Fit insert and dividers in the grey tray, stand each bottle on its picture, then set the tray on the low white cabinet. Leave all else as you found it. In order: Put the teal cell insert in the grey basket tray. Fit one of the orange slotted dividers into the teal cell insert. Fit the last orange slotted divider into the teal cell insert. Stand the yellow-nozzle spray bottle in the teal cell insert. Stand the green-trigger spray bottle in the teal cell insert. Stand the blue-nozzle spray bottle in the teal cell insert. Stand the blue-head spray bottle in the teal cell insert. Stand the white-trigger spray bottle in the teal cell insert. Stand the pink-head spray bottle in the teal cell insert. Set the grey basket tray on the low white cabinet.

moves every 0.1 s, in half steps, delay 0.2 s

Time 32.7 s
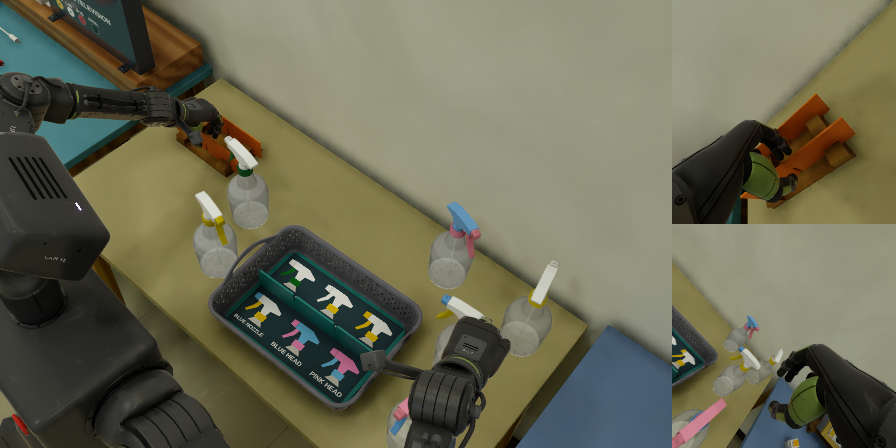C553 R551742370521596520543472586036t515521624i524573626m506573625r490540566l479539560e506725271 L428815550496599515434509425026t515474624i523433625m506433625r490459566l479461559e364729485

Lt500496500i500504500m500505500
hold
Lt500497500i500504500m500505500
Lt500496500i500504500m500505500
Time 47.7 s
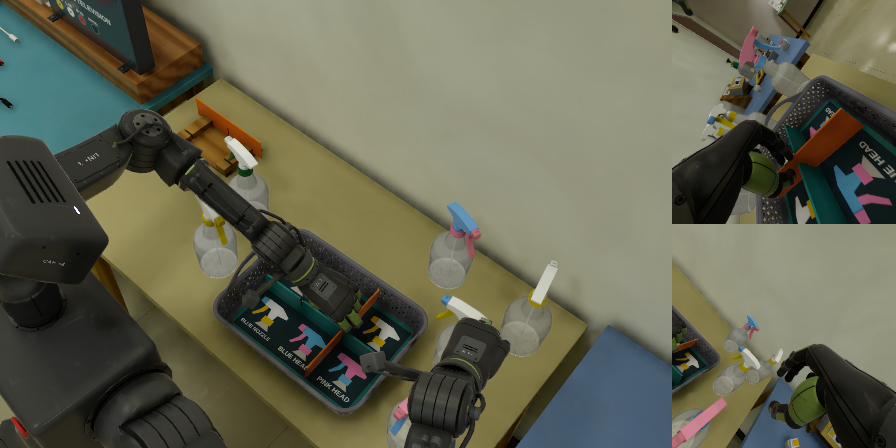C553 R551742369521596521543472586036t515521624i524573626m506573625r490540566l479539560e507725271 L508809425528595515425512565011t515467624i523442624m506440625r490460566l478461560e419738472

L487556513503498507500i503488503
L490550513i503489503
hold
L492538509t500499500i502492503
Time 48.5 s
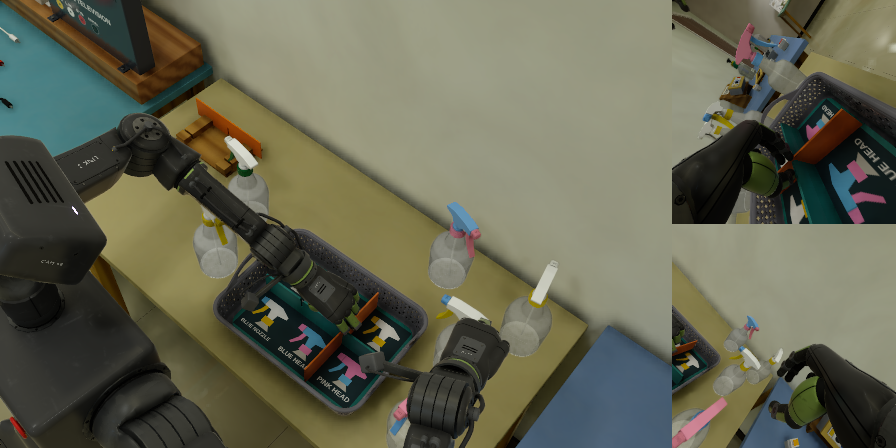C553 R551742369521596521543472586036t515521624i524573626m506573625r490540566l479539560e507725271 L507812426529595514425513565007t514465624i523443624m506441624r490460565l479461559e418740472

L488474516t501499500i501500501m499500500l500500498
L487438525503494502500t500506502i501497501m500496501r500500499l501500500
L482414533500488500500t499513503i501492501m500490502r500500502l500500502
L473412547499484502500t499516503i501489501m501488502r500499504
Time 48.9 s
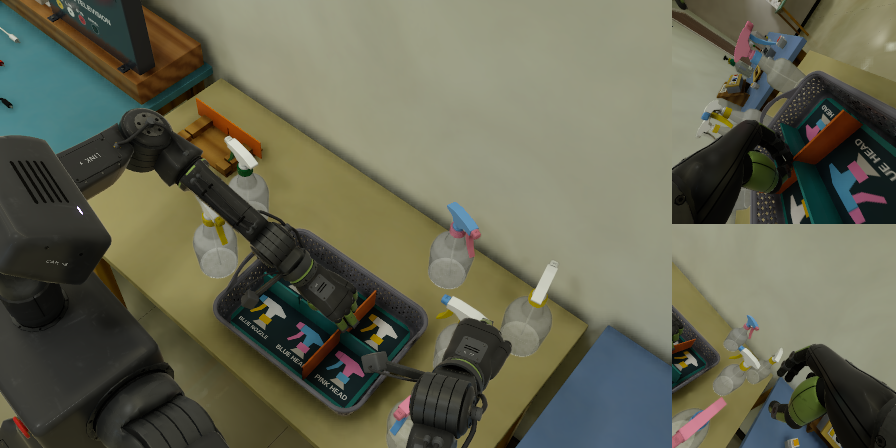C553 R552743370520596520543472586036t515521624i524573626m506573625r490540566l479539560e507725271 L506808428526595516424510564000t516456621i523444624m506445623r490460562l479460556e417734475

L468416558499482502500t499513502i500491501m500491501l500500502
L470418564498480499500r500500502l500500502
L470420566498478499500e449448525
L469422565497478501500
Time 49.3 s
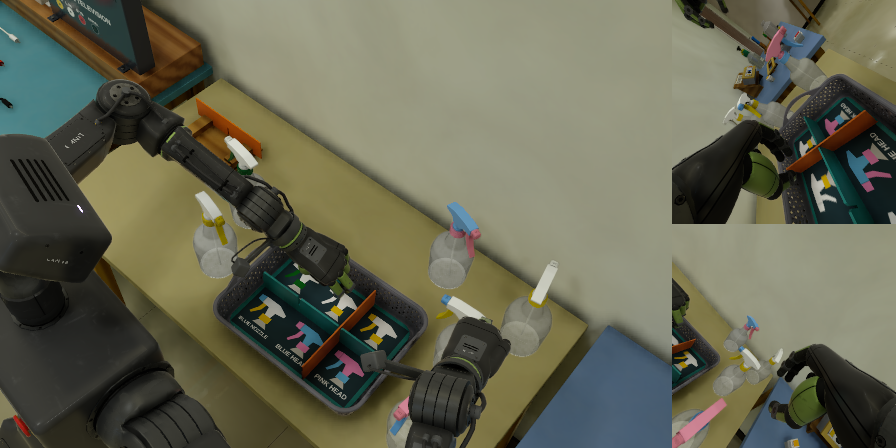C553 R551742369521596521543472586036t515521624i524573626m506573625r490540566l479539560e506726271 L500789439524595518416511554024t515472624i524433625m506433625r490459566l479460559e406724482

L468424567497478501500
L464432572499478502500
L463440578499476502500
L460450583497472501500
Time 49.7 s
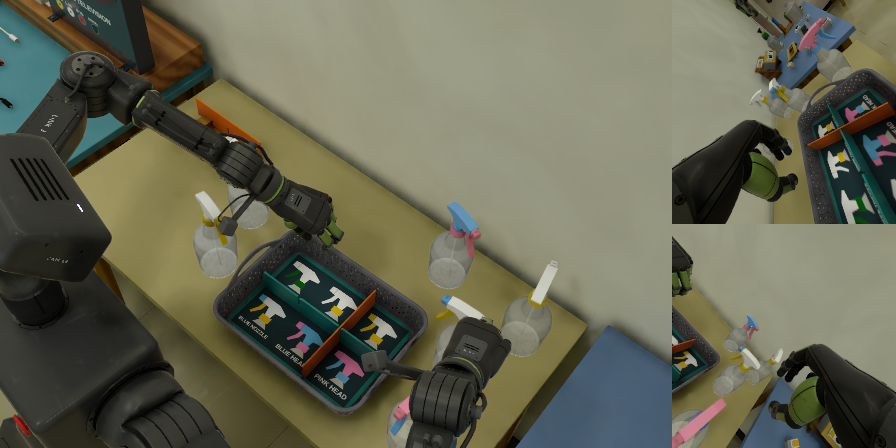C553 R551743370520596521543472586036t515521624i524573626m506573625r490540566l479539560e506725271 L494773454521596520409512539027t515474625i524432625m506432625r490460566l478460560e393714486

L457460591497470501500e440478505
L456474593497470501500e441486503
L455484595497470501500e447498502
L456492597497470501500e452500501
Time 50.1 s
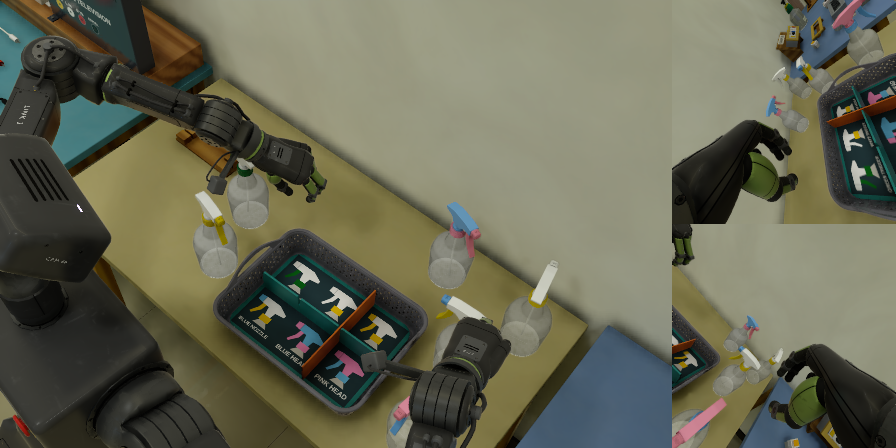C553 R551743370520596521543472586036t515521624i524573626m506573625r490540566l479539560e507726271 L484763473516596522402512518027t515474625i524432625m506432625r490460566l478460560e380710487

L454500596497468501500e456500499
L454500596497468501500
L454498596497470501500
L455496595498470499500
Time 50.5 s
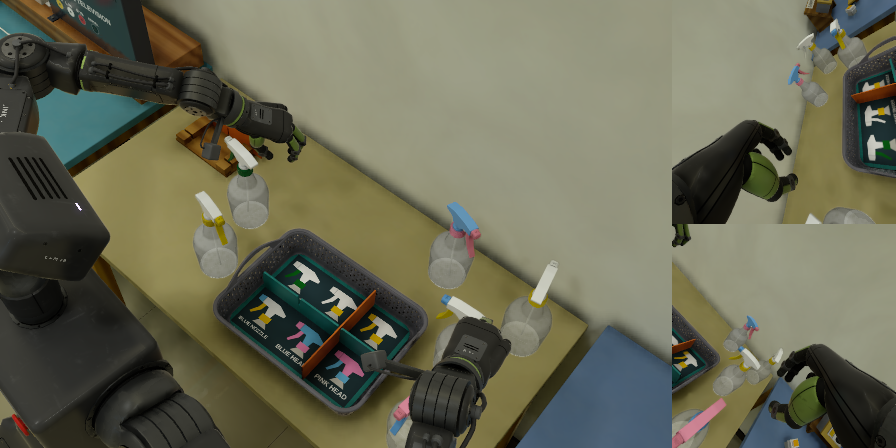C553 R551743370520596521543472586036t515521624i524573626m506573625r490540566l479539560e506726271 L474762494510597522401512494027t515474625i524432625m506432625r490460566l478460560e369710487

L455502595498468499500
L455510595497468501500
L456518593497470501500e489502498
L457528591498472499500
